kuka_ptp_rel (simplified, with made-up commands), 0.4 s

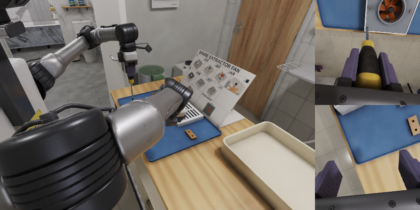R joints 117 15 -118 90 -40 48 133, 530 46 203, -7 50 -86, 99 14 0, 94. L joints 117 69 -96 121 108 -101 67, 403 339 257, 0 0 -100, 25 -97 0, 29. Torso joints 380. Base. Camera 456 -429 598, 8 82 -57, 100 -10 1

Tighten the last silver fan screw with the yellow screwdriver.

R: PTP_REL {A1 -0.01, A2 0.00, A3 0.00, A4 -0.06, A5 0.00, A6 0.04, A7 -0.04}
L: PTP_REL {A1 -0.75, A2 -0.82, A3 -0.13, A4 -1.89, A5 -0.75, A6 0.26, A7 -0.97}
L: GRIP(0.8)
